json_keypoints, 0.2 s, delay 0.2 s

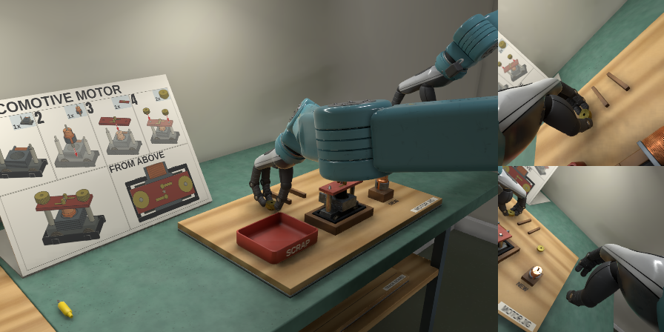R 467 -212 171, 0 0 -100, 99 -15 0, 41, tips 15 19 124, 24 75 125, 7 75 125. L 641 59 36, 0 0 -100, -99 15 0, 17, tips 16 -31 124, 24 -63 126, 6 -63 124. Base. Camera 114 822 472, 57 -74 -36, -79 -61 1
{"right": {"points": [467.0, -212.0, 291.2, 436.9, -207.6, 171.1, 497.5, -216.7, 171.2], "thumb": [14.9, 18.5, 123.9], "index": [24.3, 74.8, 125.4], "middle": [6.8, 74.8, 125.3]}, "left": {"points": [640.9, 59.5, 155.9, 622.8, 61.9, 35.9, 659.1, 56.2, 35.9], "thumb": [15.8, -31.0, 123.8], "index": [23.9, -62.6, 125.5], "middle": [5.8, -62.8, 124.1]}, "base": [0.0, 0.0, 0.000]}

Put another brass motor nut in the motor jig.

{"right": {"points": [467.3, -212.1, 291.0, 434.4, -207.2, 171.0, 500.5, -217.1, 171.1], "thumb": [14.8, 15.5, 124.9], "index": [23.3, 77.8, 125.4], "middle": [6.8, 77.8, 125.3]}, "left": {"points": [640.8, 59.5, 155.1, 621.7, 62.0, 35.1, 659.7, 56.1, 35.1], "thumb": [15.7, -29.5, 123.8], "index": [23.7, -63.7, 125.4], "middle": [5.8, -63.9, 124.1]}, "base": [-0.1, 0.0, 0.000]}
